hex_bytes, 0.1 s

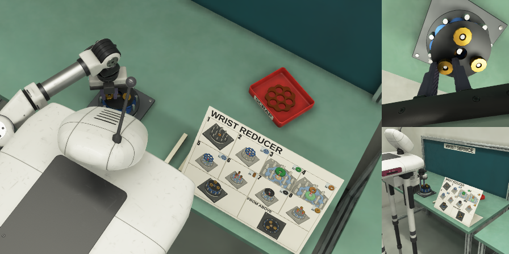R -127 1689 1019, 0 100 0, 99 0 15, 24. Base. Camera 1791, 7 88 48, 100 -7 0

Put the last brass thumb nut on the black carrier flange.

8008008008007FCA36FFF800800800
